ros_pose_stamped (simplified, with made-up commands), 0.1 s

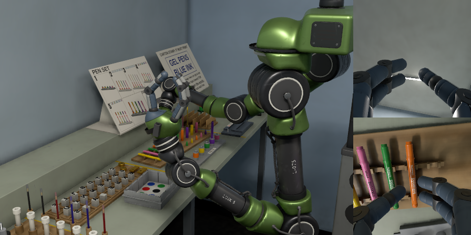R 730 -216 914, 0 0 -100, 3 -100 0, 16, tips 0 -17 146, 12 16 147, -12 16 146. L 276 386 1348, -22 2 98, 95 23 21, 16, tips 0 17 145, 12 -16 146, -12 -16 147. Base. Camera -247 1141 1545, 53 -79 -30, -83 -56 0
right_pose: {position: {x: 0.7302, y: -0.2159, z: 0.9143}, orientation: {x: -1.000, y: -0.016, z: -0.001, w: 0.000}}
right_gripper: {position: 0.0161}
right_thumb: {thumb_x: 0.0000, thumb_y: -0.0171, thumb_z: 0.1457}
right_index: {index_x: 0.0115, index_y: 0.0161, index_z: 0.1467}
right_middle: {middle_x: -0.0115, middle_y: 0.0162, middle_z: 0.1465}
left_pose: {position: {x: 0.2765, y: 0.3861, z: 1.3479}, orientation: {x: 0.062, y: -0.093, z: -0.618, w: 0.778}}
left_gripper: {position: 0.0160}
left_thumb: {thumb_x: 0.0000, thumb_y: 0.0172, thumb_z: 0.1450}
left_index: {index_x: 0.0115, index_y: -0.0158, index_z: 0.1464}
left_middle: {middle_x: -0.0115, middle_y: -0.0159, middle_z: 0.1466}
base: {forward: 0.0000, left: 0.0000, turn_left: 0.000}

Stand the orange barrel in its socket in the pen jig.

right_pose: {position: {x: 0.7303, y: -0.2167, z: 0.9053}, orientation: {x: -1.000, y: -0.016, z: -0.003, w: 0.001}}
right_gripper: {position: 0.0160}
right_thumb: {thumb_x: 0.0000, thumb_y: -0.0166, thumb_z: 0.1455}
right_index: {index_x: 0.0115, index_y: 0.0159, index_z: 0.1466}
right_middle: {middle_x: -0.0115, middle_y: 0.0164, middle_z: 0.1465}
left_pose: {position: {x: 0.2768, y: 0.3864, z: 1.3478}, orientation: {x: 0.061, y: -0.094, z: -0.618, w: 0.778}}
left_thumb: {thumb_x: 0.0000, thumb_y: 0.0174, thumb_z: 0.1451}
left_index: {index_x: 0.0115, index_y: -0.0161, index_z: 0.1465}
left_middle: {middle_x: -0.0115, middle_y: -0.0161, middle_z: 0.1467}
base: {forward: 0.0001, left: 0.0000, turn_left: 0.000}
